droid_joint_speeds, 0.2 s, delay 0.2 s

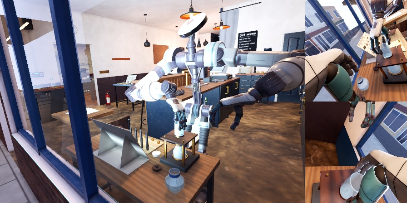R joints 63 26 -75 119 38 -71 34, 502 150 968, 2 1 -100, 61 79 2, 76, tips 21 10 153, 34 106 154, 9 106 154. L joints 35 84 -37 104 129 -48 -66, 562 431 1051, 13 -23 -96, -47 84 -26, 68, tips 21 -14 153, 34 -102 155, 9 -102 154. Torso joints 554. Base. Camera 1310 658 1338, -73 -65 -22, -65 76 -6

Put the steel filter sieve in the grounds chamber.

[0.13, 0.00, 0.12, 0.11, 0.18, -0.17, 0.02, 0.36, 0.000, 0.000, 0.000, 0.000, 0.000, 0.000, 0.000, 0.000, 0.000, 0.00, 0.00, 0.00, 0.00, 0.00, 0.00, 0.00, 0.43, 0.000, 0.000, 0.000, 0.000, 0.000, 0.000, 0.000, 0.000, 0.000, 0.000, 0.000, 0.000, 0.00]
